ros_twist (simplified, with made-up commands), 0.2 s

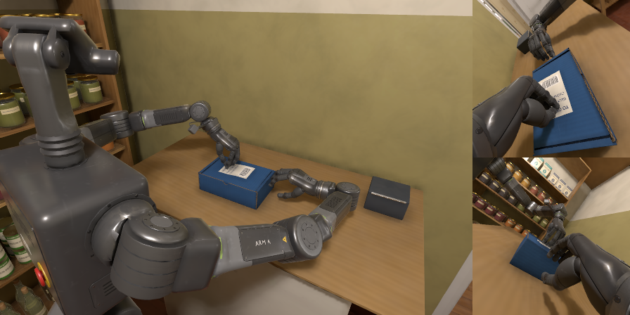R 559 -116 923, -15 75 -64, -12 63 77, 32, tips 15 23 124, 21 70 126, 4 70 125, -12 71 121, -28 72 110. L 531 88 952, 1 0 -100, -38 93 -1, 0, tips 12 -41 122, 23 -47 125, 3 -49 124, -12 -51 122, -28 -53 109. Base. Camera -101 -500 1469, 66 57 -49, 66 -75 1

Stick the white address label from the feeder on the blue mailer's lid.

right_twist: {linear: {x: -0.009, y: 0.047, z: -0.030}, angular: {x: 0.00, y: 0.00, z: 0.00}}
right_gripper: {position: 0.032}
right_thumb: {thumb_x: 0.000, thumb_y: 0.000, thumb_z: 0.000}
right_index: {index_x: 0.000, index_y: 0.000, index_z: 0.000}
right_middle: {middle_x: 0.000, middle_y: 0.000, middle_z: 0.000}
right_ring: {ring_x: 0.000, ring_y: 0.000, ring_z: 0.000}
right_little: {little_x: 0.000, little_y: 0.000, little_z: 0.000}
left_twist: {linear: {x: 0.000, y: 0.002, z: 0.000}, angular: {x: 0.00, y: 0.00, z: 0.00}}
left_gripper: {position: 0.000}
left_thumb: {thumb_x: 0.000, thumb_y: 0.000, thumb_z: 0.000}
left_index: {index_x: 0.000, index_y: 0.000, index_z: 0.000}
left_middle: {middle_x: 0.000, middle_y: 0.000, middle_z: 0.000}
left_ring: {ring_x: 0.000, ring_y: 0.000, ring_z: 0.000}
left_little: {little_x: 0.000, little_y: 0.000, little_z: 0.000}
cmd_vel: {linear: {x: 0.000, y: 0.000}, angular: {z: 0.00}}
